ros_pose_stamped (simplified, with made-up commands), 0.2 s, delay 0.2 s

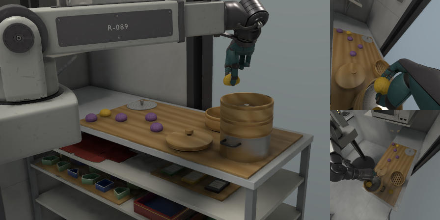R 649 -41 250, -5 6 -100, 62 78 1, 40, tips 15 18 122, 24 74 123, 6 72 123, -9 31 77, -18 32 69. Base. Camera -195 -826 523, 57 76 -31, 79 -61 -2
pose: {position: {x: 0.6487, y: -0.0410, z: 0.2503}, orientation: {x: -0.328, y: -0.944, z: -0.017, w: 0.034}}
gripper: {position: 0.0400}
thumb: {thumb_x: 0.0147, thumb_y: 0.0180, thumb_z: 0.1218}
index: {index_x: 0.0240, index_y: 0.0740, index_z: 0.1232}
middle: {middle_x: 0.0065, middle_y: 0.0721, middle_z: 0.1226}
ring: {ring_x: -0.0085, ring_y: 0.0307, ring_z: 0.0769}
little: {little_x: -0.0181, little_y: 0.0321, little_z: 0.0686}
base: {forward: 0.0000, left: 0.0000, turn_left: 0.000}

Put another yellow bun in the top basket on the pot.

pose: {position: {x: 0.6485, y: -0.0537, z: 0.2187}, orientation: {x: -0.316, y: -0.948, z: -0.014, w: 0.037}}
gripper: {position: 0.0372}
thumb: {thumb_x: 0.0147, thumb_y: 0.0197, thumb_z: 0.1221}
index: {index_x: 0.0237, index_y: 0.0736, index_z: 0.1231}
middle: {middle_x: 0.0065, middle_y: 0.0711, middle_z: 0.1220}
ring: {ring_x: -0.0086, ring_y: 0.0305, ring_z: 0.0765}
little: {little_x: -0.0170, little_y: 0.0316, little_z: 0.0686}
